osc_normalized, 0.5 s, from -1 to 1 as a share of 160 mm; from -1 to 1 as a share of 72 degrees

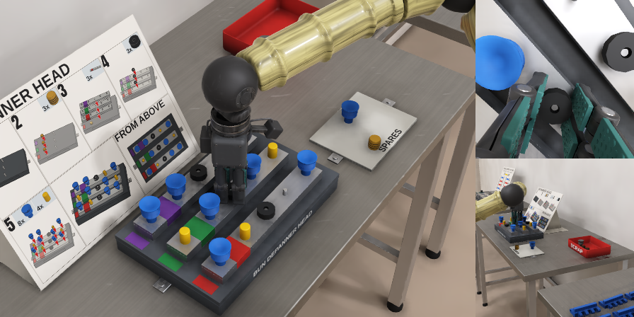R 686 -173 931, 0 0 -100, -29 96 0, 27. Base. Camera 343 642 1871, 27 -66 -70, -93 -38 0

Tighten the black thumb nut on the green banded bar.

[-0.001, -0.001, -0.002, -0.003, -0.005, -0.802, 0.70, 0.000, 0.000, 0.000]
